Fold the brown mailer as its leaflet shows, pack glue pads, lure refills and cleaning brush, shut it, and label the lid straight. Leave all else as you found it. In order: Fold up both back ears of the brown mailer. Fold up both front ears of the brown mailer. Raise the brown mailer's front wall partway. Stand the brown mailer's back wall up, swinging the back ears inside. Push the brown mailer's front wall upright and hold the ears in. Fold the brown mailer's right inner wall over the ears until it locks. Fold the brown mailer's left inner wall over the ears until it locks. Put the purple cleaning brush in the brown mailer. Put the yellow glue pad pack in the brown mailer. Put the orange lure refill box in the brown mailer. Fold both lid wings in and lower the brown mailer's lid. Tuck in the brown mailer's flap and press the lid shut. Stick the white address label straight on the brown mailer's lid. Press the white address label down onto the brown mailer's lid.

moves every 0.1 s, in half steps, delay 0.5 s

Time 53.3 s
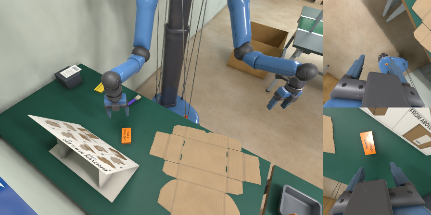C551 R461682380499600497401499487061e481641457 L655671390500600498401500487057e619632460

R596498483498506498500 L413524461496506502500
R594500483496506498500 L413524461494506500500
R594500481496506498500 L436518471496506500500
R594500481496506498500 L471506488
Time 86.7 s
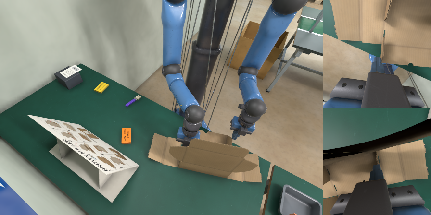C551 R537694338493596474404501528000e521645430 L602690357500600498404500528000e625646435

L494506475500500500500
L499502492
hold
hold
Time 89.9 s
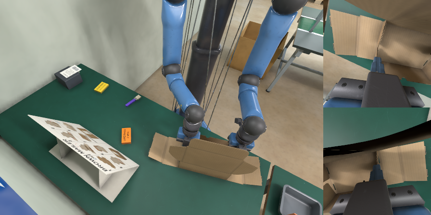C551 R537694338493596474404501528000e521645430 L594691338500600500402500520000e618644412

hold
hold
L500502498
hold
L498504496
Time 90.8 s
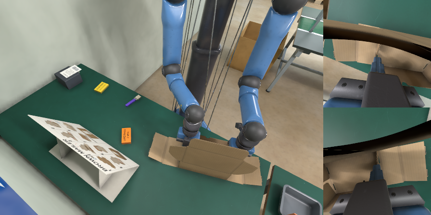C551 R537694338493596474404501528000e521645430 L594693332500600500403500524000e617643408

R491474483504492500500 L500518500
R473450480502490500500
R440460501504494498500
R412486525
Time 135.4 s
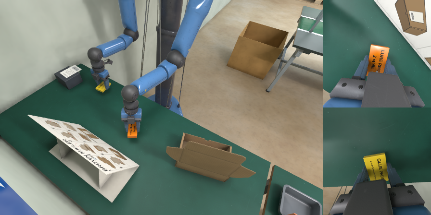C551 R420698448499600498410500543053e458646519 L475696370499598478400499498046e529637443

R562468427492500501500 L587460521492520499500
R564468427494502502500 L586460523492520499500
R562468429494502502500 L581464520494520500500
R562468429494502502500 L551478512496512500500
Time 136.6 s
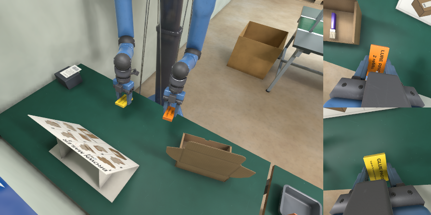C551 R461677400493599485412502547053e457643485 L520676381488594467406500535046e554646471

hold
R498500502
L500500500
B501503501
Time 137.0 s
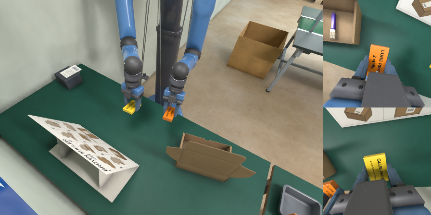C551 R473671386493598481412503547053e462637472 L520676381488594468406500535046e554646471

B504511505
B508523511
B511535516
B514545521
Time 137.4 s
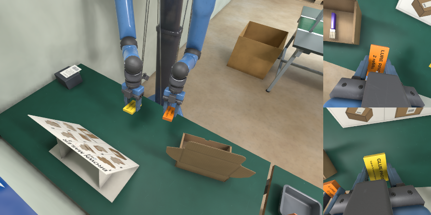C551 R473671386493598481412503547053e462637472 L520676381488594468406500535046e554646471

B517552525
B518557527
B518559528
B518558528
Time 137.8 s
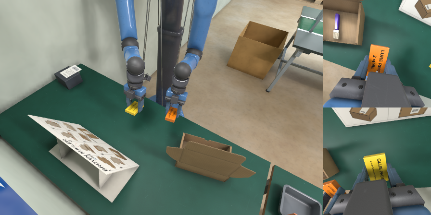C551 R478671384494598480411504546053e466638469 L525675379489594467406501534046e559646469

B517554526
B515548523
B512539519
B509529514
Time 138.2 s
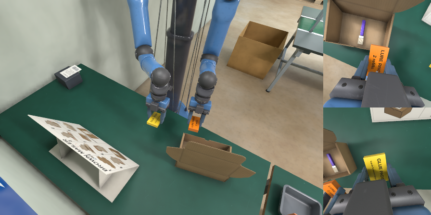C551 R511671364495598480408503538053e495638446 L559676363491594467403500526046e587646455

B505517508
hold
hold
hold
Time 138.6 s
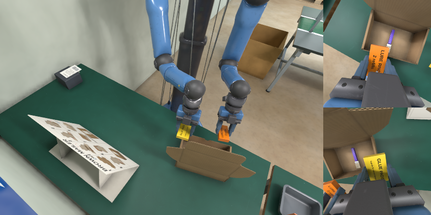C551 R539671351496598480405503532053e513637434 L586676354493594466402500519046e604646448

hold
hold
hold
hold
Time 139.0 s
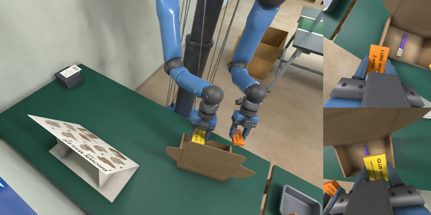C551 R551671346496598480404502529053e522637429 L598676350494594466401499516046e613646446

hold
hold
hold
R498532480512500499500
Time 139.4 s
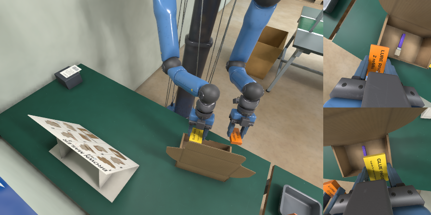C551 R549671347497598480404503529053e521638429 L596676351495594466401500516046e612646446

R497566460522500496500
R497582462527498494500
R498586476524498496500
R499580490514500497500
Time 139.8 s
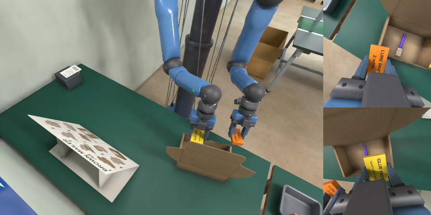C551 R550671347497598480404503529053e522638429 L597676351494594466401500516046e613646446

R498572500504500498500
R500568504
R502564502
R502554500
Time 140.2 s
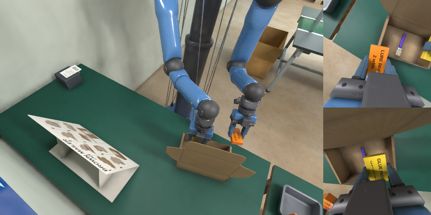C551 R549686340499600496404500529053e523631417 L597676351494594466401500516046e613646446

R500540500500500500513
R500520498
hold
R500500502
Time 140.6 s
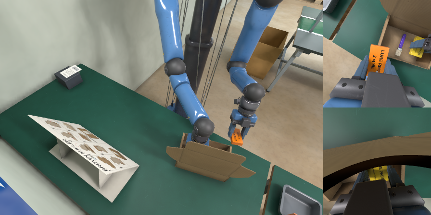C551 R549700340500600501404500528053e524629414 L597676351494594466401500516046e613646446

hold
hold
hold
hold
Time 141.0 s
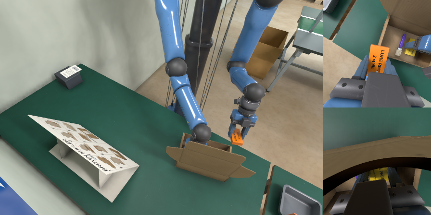C551 R549709340500600501404500528053e524627412 L597676351494594466401500516046e613646446

R500458500
R500416500 L494500498502502500500
R500400500 L464510477510508499500
R492406503 L433522457516512495500
R461434517498498502500 L418528445521516494500
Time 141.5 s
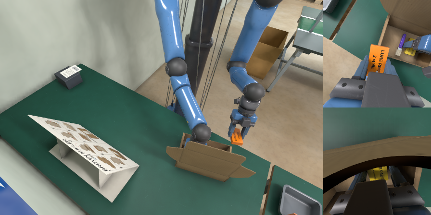C551 R549709340500600500404500528066e524627412 L597676351494594466401500516046e613646446

R427466532496496502500 L422526446520516496500
R412484543494494502500 L450514468514510497500
R410490547494494502500 L483502493
R412492549494494504500 L500496504
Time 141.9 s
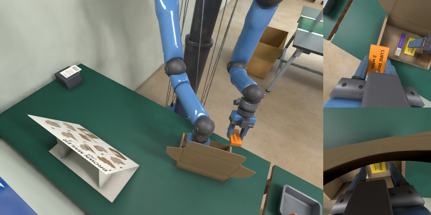C551 R549695340500600500404500528066e523630415 L594677349494595469402500519046e612646441

R412494547492494503500
R412498545492496503500
R412500543494496502500
R412500543494494502500
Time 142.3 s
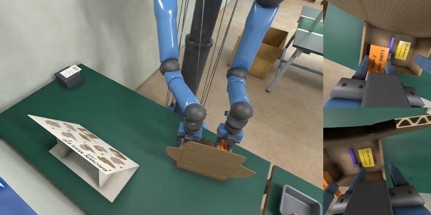C551 R534685346500600496403501525066e515638428 L578683338496599484404500529046e605642422

R412498543494494504500
R412496545494494504500
R418494544494496504500
R452496526496498502500
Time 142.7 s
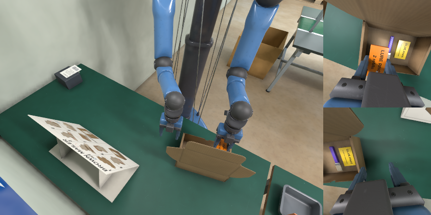C551 R514684357498599490402500521066e508643442 L579682339495598483404500529046e605643423

R485500509
hold
hold
hold
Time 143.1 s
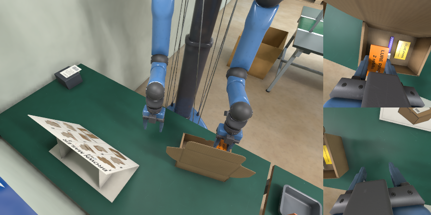C551 R497684365498599485401501517066e505645451 L579682339495598483404500529046e605643423

R500498500
hold
R500498500 L500498502
hold
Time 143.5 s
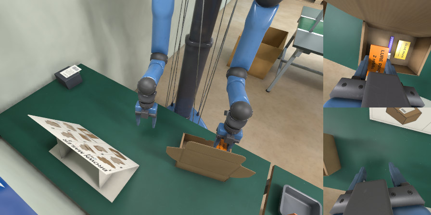C551 R491683369498599483401500516066e505646455 L579682339495598483404500529046e605643423

hold
L494500477
L487504457
L489526461
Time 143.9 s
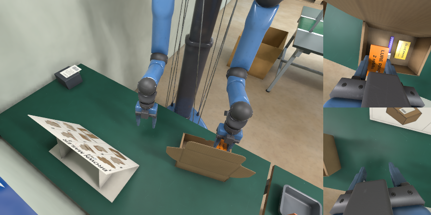C551 R491683368497599483401500516066e505646454 L579682339495598483404500529046e605643423

L494552479
L499564492
L500566500
L500568502
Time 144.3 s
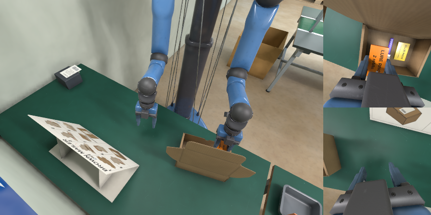C551 R491683368497599483401500516066e505646454 L577683334495598483404500529046e604641418

L500566502
L500554500
L500540500500500500513
L500520500
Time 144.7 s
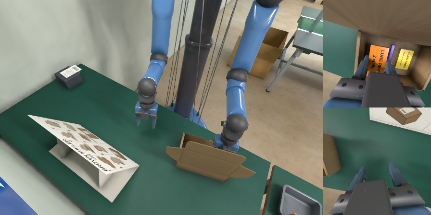C551 R491683368497599483401500516066e505646454 L577696331495599483404500529046e603641417

hold
hold
hold
hold
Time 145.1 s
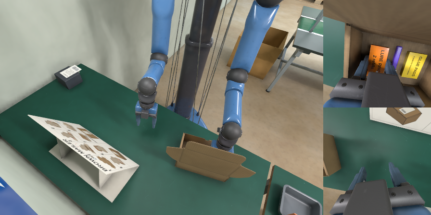C551 R491683368497599483401500516066e505646454 L577707331495598483404500529046e603641417

L500500500
hold
hold
hold
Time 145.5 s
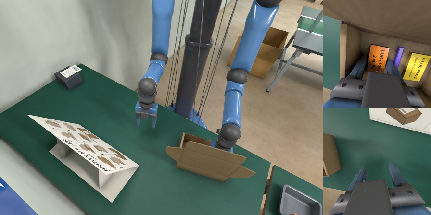C551 R491683368497599483401500516066e505646454 L577709331495598483404500529059e603640417

R508498473507526489504 L500458500
R516496443516550475500 L500416500
R520496429520560471500 L500402500
R520498429520560471500 L494410504500500500460
R519496431520560471500 L462442523500500500460
R519496435518560471500 L428476547498500500460
R519496435518560471500 L413494557
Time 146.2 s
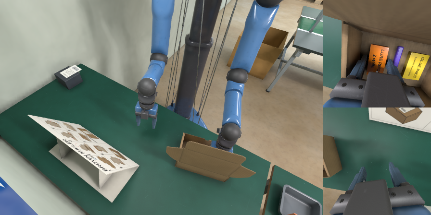C551 R492683366500599485403503524066e504645451 L577705331495598483404500529059e603641417

R519496435518560471500 L411496559498500502500
R519496433518560473500 L411496557498502502460
R519496431518562473500 L414496553498502502465
R519496431518562471500 L414498553
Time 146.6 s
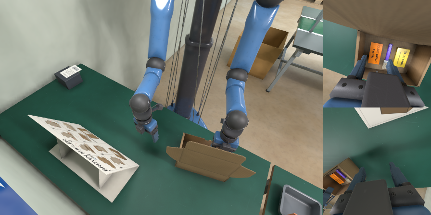C551 R496683350517598498426515565070e500639429 L573688333495598483404500529059e603641418

R519498433518560471500 L420498552500500502500
R519498433518560471500 L449496534
R519496439518556473500
R511498463511536485500 L500500500
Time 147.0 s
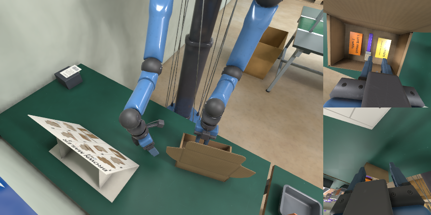C551 R501682336537593499466514593070e496630414 L554686346495598480404501529021e599642424

R505500486
hold
hold
hold
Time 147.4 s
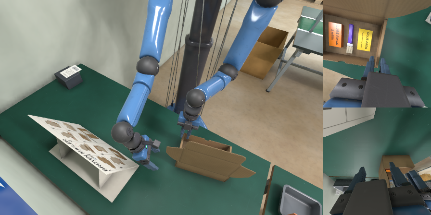C551 R505681321555583491514501599070e492620403 L538686356495598480404501529014e594642426

hold
hold
hold
hold
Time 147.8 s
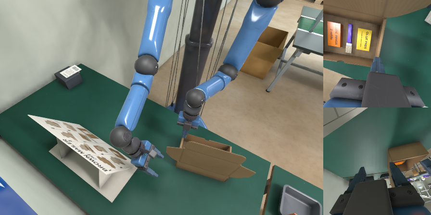C551 R507681316559580487529495596070e491617400 L538686356494598480404500529000e594642426

hold
hold
hold
R531500494 L500526502
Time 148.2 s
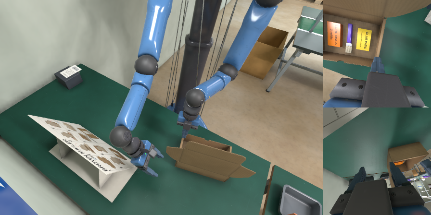C551 R507681316559580487529495596070e491617400 L538686356494598480404500529000e594642426

R557500494 L500550502
R545500514 L502538502
R521500534
R515502543 L502518502
R521500540500500496500 L502518502
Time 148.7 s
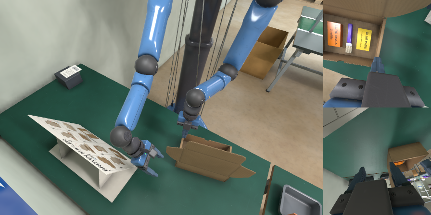C551 R507681316559580486529495596070e491617400 L538686356494598480404500529000e594642426

R532496533499500490500
R542490525497500484500
R547482516496500478500
R548474506494500473500
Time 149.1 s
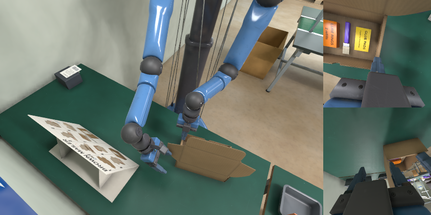C551 R516681321558580486529495596070e495623405 L538691356493598479404500529000e594642426

R550466500492500469500
R548460498491502465500
R545462489491502465500
R540468479490502469500
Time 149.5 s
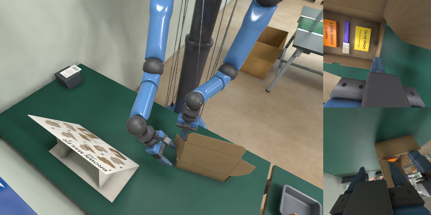C551 R523680328564575484529495596070e498631414 L538691356494598480404500529000e594642427

R533478466492502475500
R527488464495502484494
R525490482492502493500
R524490504490500501500
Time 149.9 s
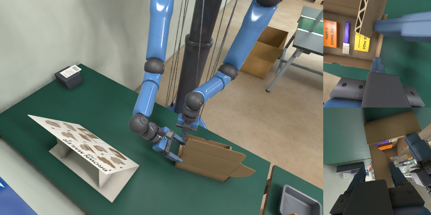C551 R533672328580557479529495596070e499633418 L537691356494598479404500529000e594642426

R515494509494494502494
R504500502498488500500
R498502496500490500494
hold
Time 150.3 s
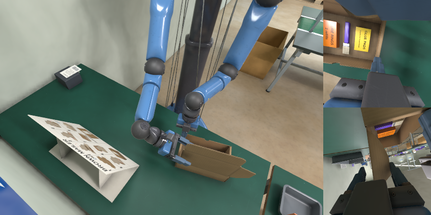C551 R541667323587542475529497596065e500631415 L537691356494598480404500529000e594642426

R498502496500500500494
hold
R498500498500502500494
hold
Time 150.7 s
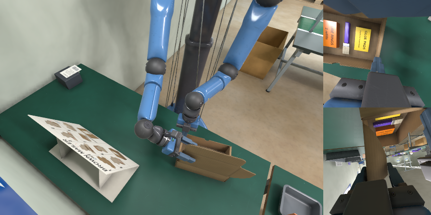C551 R543666324588542479523500597053e501631415 L537691356493598479404500529000e594642426

R498502498500500500494
hold
R498502498500500500494
hold
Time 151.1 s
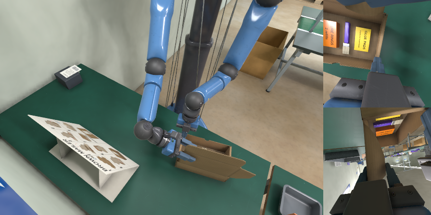C551 R543666324588542479523500597042e500631414 L537691356493598479404500529000e594642426

R500502498502500500494
hold
R498500498500500500494
hold
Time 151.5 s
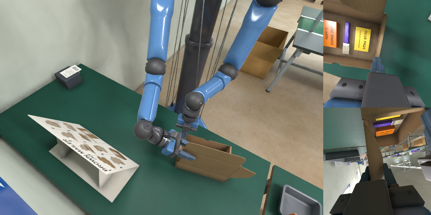C551 R543666324588542479523500597031e500631414 L537691356493598479404500529000e594642426

R498502498500500500494
hold
R500502498500500500495
hold
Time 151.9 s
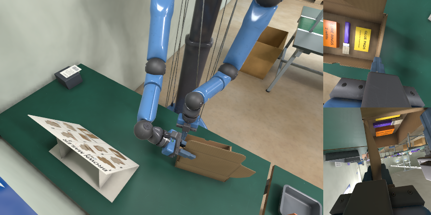C551 R543666324588542480523499597019e500631414 L537691356493598479404500529000e594642426

hold
R500500498502500500497
R500500498502500500497 L504514502
R500500498500500500497 L502492502
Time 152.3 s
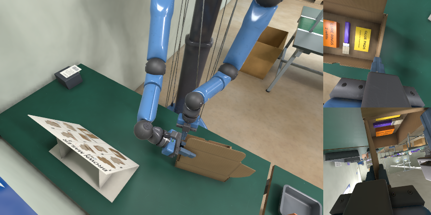C551 R543666324588542480522500597011e500631414 L537691356493598479404500529000e594642426

R500500500500500500497 L510468499
R500502500500500500497 L539456483501500508500
R500502502500500500497 L575462470505500516500
R500502502500500500497 L591462463505500518500
R500502500502500500497 L589456459503500518500
R500502500502500500497 L584450456501500516500
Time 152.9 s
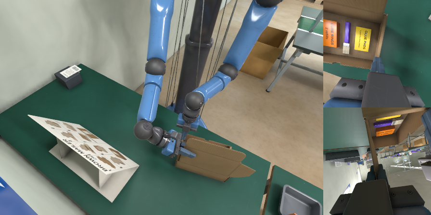C551 R543666324588542480523500597010e500631414 L538690356494598480404500529000e594642427

L578448452501500514500
R500502500500500500497 L572444447501500514500
R500502500500500500497 L571444441501500514500
L565444435503502514500
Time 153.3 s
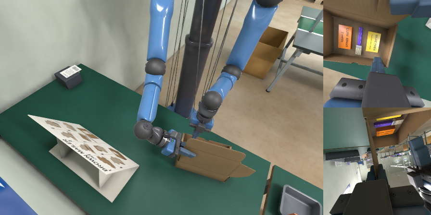C551 R543666324588542479523500597010e500631414 L554680349483597483405488529000e603643427

R500502500500500500497 L562446431503502514500
R500502500500500500497 L558448424503502514500
R500502500500500500497 L552452420503502514500
R500502500500500500497 L547460415505504514500
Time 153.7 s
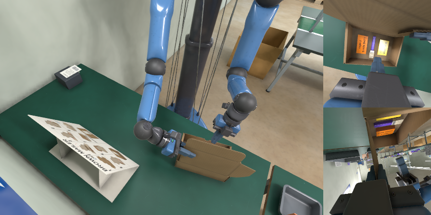C551 R543666324588542480523500597010e500631414 L569670340472595483407478529000e606642422

R500502500500500500497 L543470413507504515500
R500502500500500500497 L533492416509506513500
R500502500500500500497 L520512425511508513500
R500502500500500500497 L508532444513508511500
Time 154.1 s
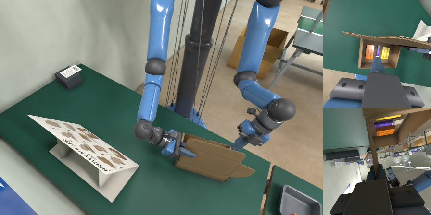C551 R543666324588542479523500597010e500631414 L583658325461591486411467530000e610636406

R500502500500500500497 L498560470513508509500
L494576496513506507500
R498502500500500500497 L508554521508504505500
R498502498500500500497 L523520538498502502500
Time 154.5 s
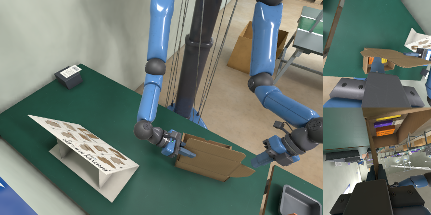C551 R543666324588542479523500597010e500631414 L593652304450586494417454531000e618620383

L524504548490500501500
L516502553488500503500
L500502556490500503500
L486502557492500503500
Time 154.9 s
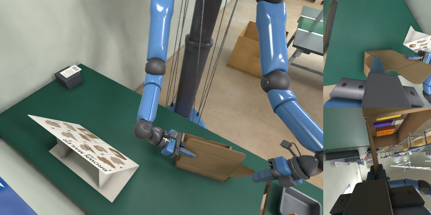C551 R543666324588542479523500597010e500631414 L593663299444583505422445531000e619611376

R498502502494504502500 L470506556492500503500
R501502510484504505500 L462510553494500502500
R505504518475504506500 L462512547494502502500
R506506523471504508500 L467516540492502503500
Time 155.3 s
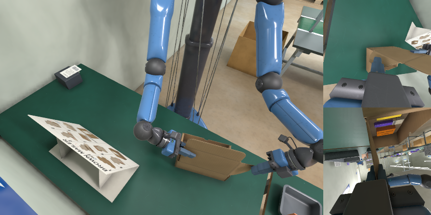C551 R543666324589542481521500598010e500630414 L598665308442581501424445534000e621623387

R510508525467502509500 L477520534492500503500
R512510527465502509500 L490522531492500503500
R512514527465502509500 L498524528490500503500
R512516527465502511500 L502528526488500503500
